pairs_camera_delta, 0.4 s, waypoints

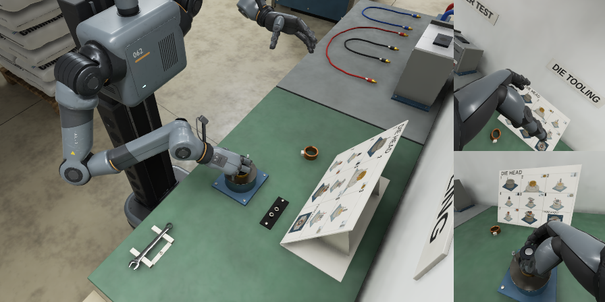R 43 32 1035, 39 11 92, 82 42 -39, 32, tips 17 23 123, 26 71 124, 6 72 125, -14 42 56. L 194 -316 945, 7 90 -43, -100 9 1, 96, tips 17 13 122, 29 -106 123, 6 -107 125, -18 -107 121. Base. Camera 918, -3 -65 -76

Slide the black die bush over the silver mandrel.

R: position x=+0 y=+0 z=+0 rotation rx=+0.0 ry=+0.0 rz=+0.1 grip=+1 thumb thumb_x=+0 thumb_y=-1 thumb_z=+0 index index_x=+0 index_y=+1 index_z=+0 middle middle_x=+0 middle_y=+1 middle_z=+0 ring ring_x=+0 ring_y=+0 ring_z=+0 | L: position x=+0 y=+0 z=+0 | base forward=+0 left=+0 turn_left=+0.0
